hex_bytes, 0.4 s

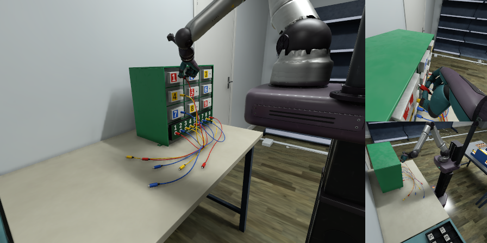R 3 64 921, -36 85 37, 67 -4 74, 2, tips 19 34 106, 18 57 108, 7 45 63, -10 43 56, -22 42 51. Base. Camera 418, -1 31 95, 100 3 0

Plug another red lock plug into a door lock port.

79E7FF7BA800800800FFF800800800800800800800800800800800800800800800800800800
